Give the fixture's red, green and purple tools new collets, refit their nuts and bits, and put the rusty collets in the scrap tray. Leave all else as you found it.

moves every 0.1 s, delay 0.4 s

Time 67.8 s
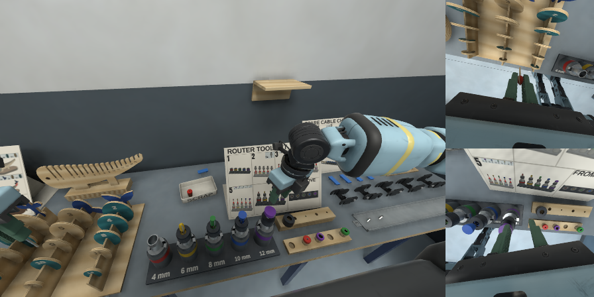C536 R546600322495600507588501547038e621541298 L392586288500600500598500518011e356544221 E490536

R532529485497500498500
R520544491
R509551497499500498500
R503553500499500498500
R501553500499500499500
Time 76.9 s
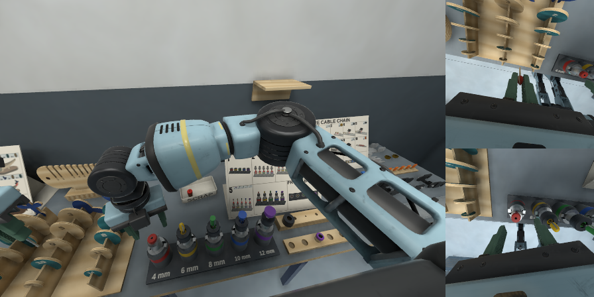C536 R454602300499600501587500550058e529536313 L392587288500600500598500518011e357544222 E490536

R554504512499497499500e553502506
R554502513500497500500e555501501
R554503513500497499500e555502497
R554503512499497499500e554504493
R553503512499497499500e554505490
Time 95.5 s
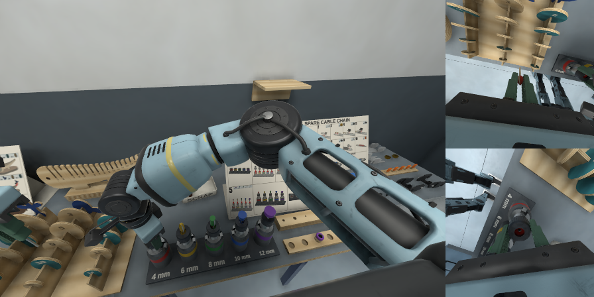C536 R450619299500600500426500567041e522535309 L392586288500600500598500518011e356544222 E490535

hold
R499499501500500500514
R499499501500500500513
hold
R501500499
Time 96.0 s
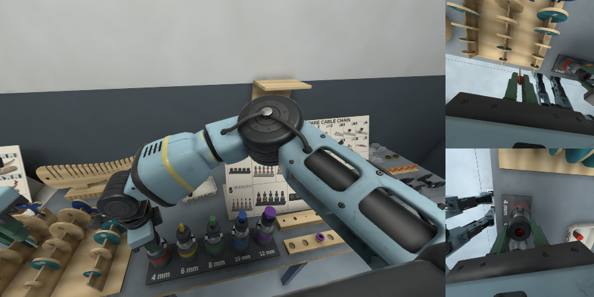C536 R450619298500600500453500588041e521533308 L392586288500600500598500518011e356544221 E490536

R501500499500493500500
R500500500500472500500
R500501500500454500500e503508503
R501501500500447500500
R500500500500445500500
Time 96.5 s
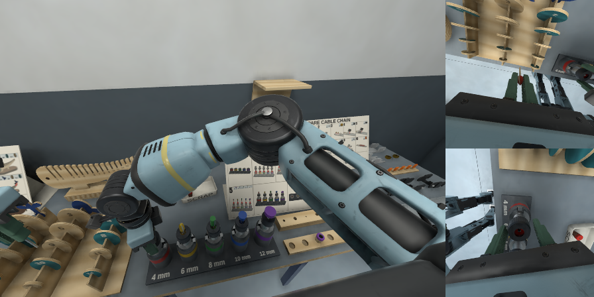C536 R450618298500600500452500587054e521532308 L392586288500600500598500518011e356544221 E490536

R500501500500445499500e501507503
R500500501501446499500
R500500500500446500500
R500499500500446500500e502506501
R501500500500446499500
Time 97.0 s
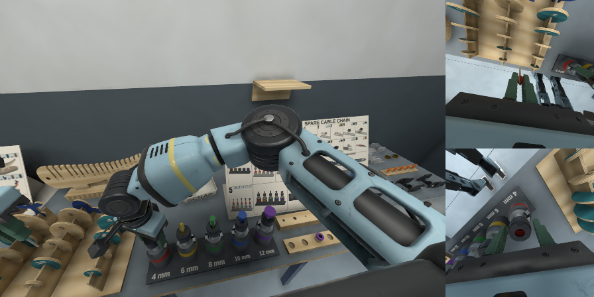C536 R450619298500600500401500516054e523537310 L392587288500600500598500518011e356544221 E490535

R500500499500445499500
R500502500500445500500e501505502
R500500501500446500500
R500499500500446499500
R500500499501446499500e500504501
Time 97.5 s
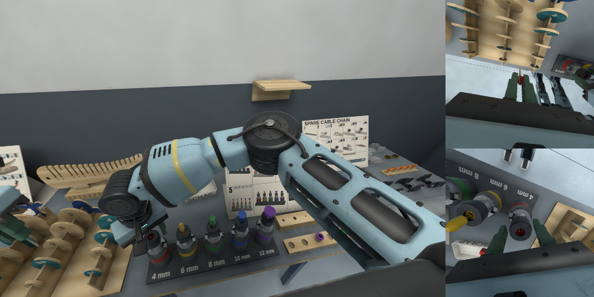C536 R450618299500600500436500423054e524541311 L392586288500600500598500518011e356544222 E490535

R500501500501446500500
R500501500500446500500e501503501
R500500500500445499500
R500500500500445499500
R500500500500446500500e501503500
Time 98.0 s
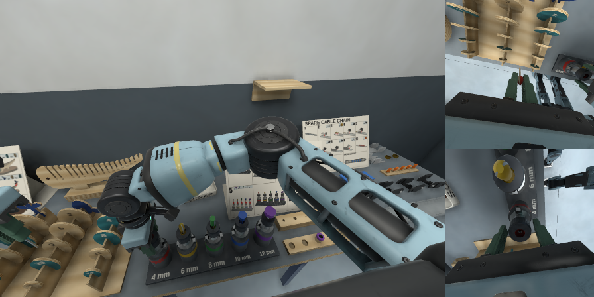C536 R450618298500600501534501406054e524543311 L392586288500600500598500518011e356544221 E490536

R500499501500446500500
R501500500500446500500e501501500
R501502499500446499500
R500500500500445499500
R499500500500445500500e500502501
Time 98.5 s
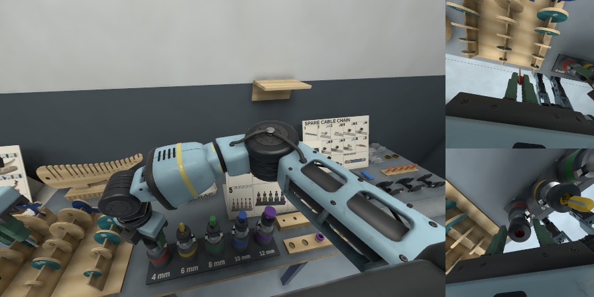C536 R450618299500600501598500483054e525546312 L392586288500600500598500518011e356544222 E490536

R500500501500446500500
R500500500500446500500
R500499500500446500500e501501500
R500500500500453500500
R500500500500473500500
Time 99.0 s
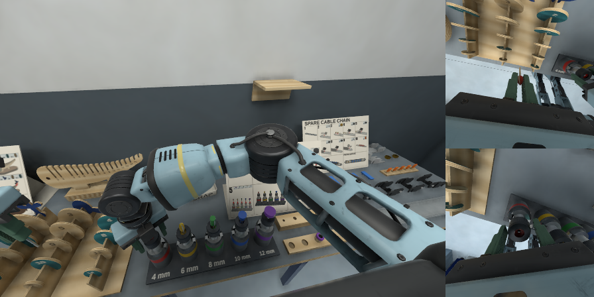C536 R450619298500600500564500577054e525547312 L392587288500600500598500518011e357544221 E490536

hold
hold
R500500500500500500460
R500500500500500500460
R500500500500500500460
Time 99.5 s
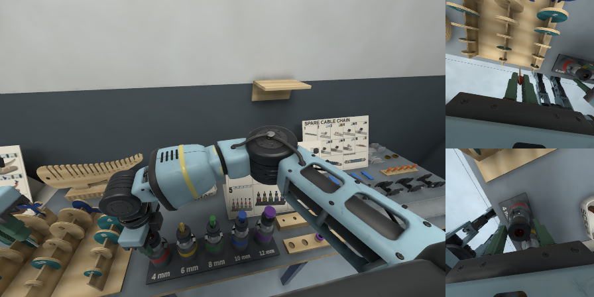C536 R450619298500600500494500600054e526549313 L392587288500600500598500518011e356544222 E490536

R500500500500500500490
R500500500500507500490
R500500500500528500490e499497500
R500500500500547500500
R500500500500554500500
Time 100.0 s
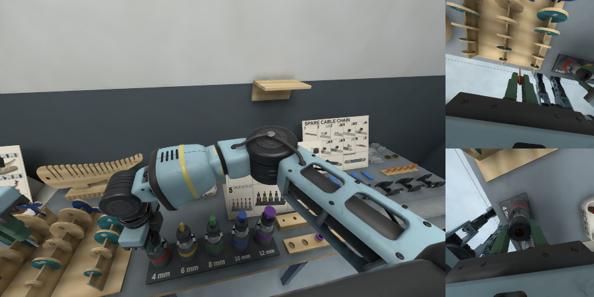C536 R450619298499600500494500600040e526549313 L392587288500600500598500518011e356544222 E490536

R500500501500554500500e499496499
R500500501500554500500
R500500501500555500500
R500500501500555500500e500496500
R500500501501554501500
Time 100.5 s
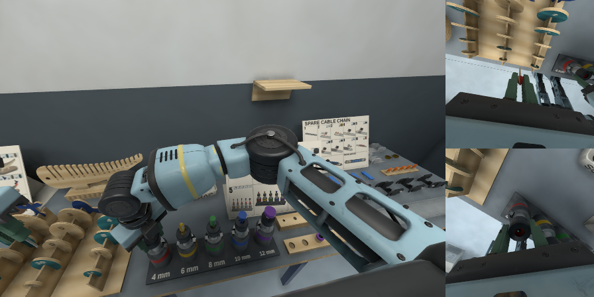C536 R450618298500600500560500580039e526548312 L392586288500600500598500518011e357544221 E490536

R501500501501554500500
R501500502500555500500e500496499
R501500501500555500500
R500500501501555500500
R501500501501555500500e499494499
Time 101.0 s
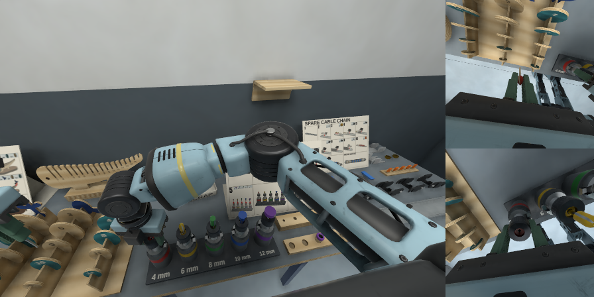C536 R450618298500600500599500489039e525546312 L392586288500600500598500518011e357544221 E490536

R501500501501554500500
R501500501501554500500
R501500501500554500500e499494499
R501500501500555500500
R501500501501555500500
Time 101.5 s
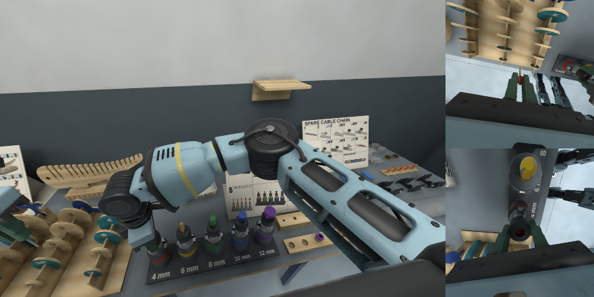C536 R450619298500600500540500408039e525545312 L392587288500600500598500518011e357544222 E490536

R501500500501554500500e497492498
R501500500500554500500
R500500500500554500500
R500500500501555500500e496491497
R500500500501555500500
